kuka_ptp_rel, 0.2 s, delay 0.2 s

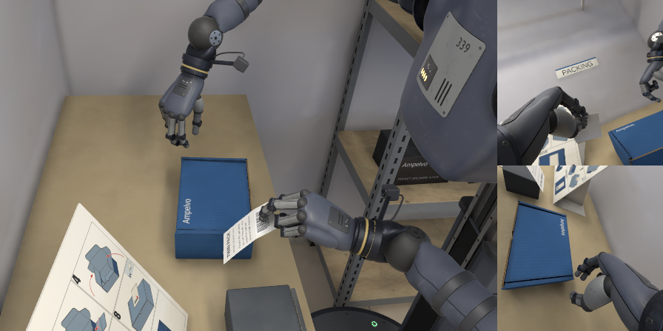R joints 91 57 -120 99 96 -33 -19, 504 -247 126, -8 -11 -99, 56 81 -14, 30, tips 15 24 124, 24 69 125, 6 69 125, -10 40 67, -21 39 60. L joints -16 37 -56 128 89 49 -71, 354 59 187, 78 -35 -52, -57 -4 -82, 0, tips 15 -40 124, 24 -51 125, 6 -54 124, -10 -43 56, -22 -42 51. Torso joints 792. Base. Camera 458 593 723, -9 -78 -63, -100 5 8

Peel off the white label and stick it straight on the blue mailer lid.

R: GRIP(29.9)
L: PTP_REL {A1 2.64, A2 -6.31, A3 -0.90, A4 -3.89, A5 1.66, A6 -1.29, A7 -3.78}
